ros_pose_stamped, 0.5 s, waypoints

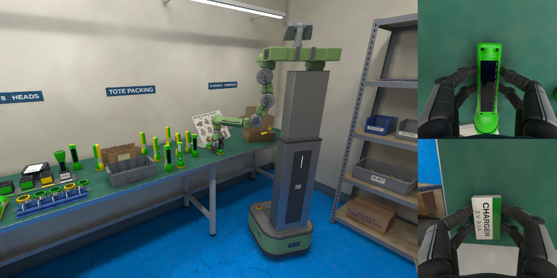R 542 -389 19, 0 0 -100, 87 48 0, 45, tips 18 -31 146, 18 30 146, -18 30 146, -18 -30 146. L 240 501 27, 0 0 -100, -38 92 0, 33, tips 19 25 146, 18 -23 147, -18 -24 146, -18 26 146. Base. Camera -1294 912 654, 93 -21 -32, -22 -98 -1
right_pose: {position: {x: 0.5416, y: -0.3886, z: 0.0193}, orientation: {x: -0.508, y: -0.861, z: 0.001, w: 0.001}}
right_gripper: {position: 0.0446}
right_thumb: {thumb_x: 0.0183, thumb_y: -0.0305, thumb_z: 0.1462}
right_index: {index_x: 0.0184, index_y: 0.0301, index_z: 0.1461}
right_middle: {middle_x: -0.0184, middle_y: 0.0303, middle_z: 0.1461}
right_ring: {ring_x: -0.0184, ring_y: -0.0303, ring_z: 0.1462}
left_pose: {position: {x: 0.2397, y: 0.5013, z: 0.0273}, orientation: {x: 0.195, y: -0.981, z: 0.002, w: 0.003}}
left_gripper: {position: 0.0329}
left_thumb: {thumb_x: 0.0188, thumb_y: 0.0254, thumb_z: 0.1463}
left_index: {index_x: 0.0184, index_y: -0.0235, index_z: 0.1466}
left_middle: {middle_x: -0.0184, middle_y: -0.0241, middle_z: 0.1465}
left_ring: {ring_x: -0.0184, ring_y: 0.0255, ring_z: 0.1463}
base: {forward: 0.0000, left: 0.0000, turn_left: 0.000}

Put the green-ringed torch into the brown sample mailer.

right_pose: {position: {x: 0.5417, y: -0.3887, z: 0.0193}, orientation: {x: -0.508, y: -0.861, z: 0.000, w: 0.002}}
right_gripper: {position: 0.0299}
right_thumb: {thumb_x: 0.0183, thumb_y: -0.0218, thumb_z: 0.1438}
right_index: {index_x: 0.0184, index_y: 0.0164, index_z: 0.1428}
right_middle: {middle_x: -0.0184, middle_y: 0.0166, middle_z: 0.1428}
right_ring: {ring_x: -0.0184, ring_y: -0.0167, ring_z: 0.1429}
left_pose: {position: {x: 0.2533, y: 0.4777, z: 0.1100}, orientation: {x: 0.147, y: -0.989, z: 0.000, w: 0.003}}
left_gripper: {position: 0.0167}
left_thumb: {thumb_x: 0.0189, thumb_y: 0.0046, thumb_z: 0.1382}
left_index: {index_x: 0.0184, index_y: 0.0066, index_z: 0.1335}
left_middle: {middle_x: -0.0184, middle_y: 0.0049, middle_z: 0.1345}
left_ring: {ring_x: -0.0184, ring_y: -0.0045, ring_z: 0.1343}
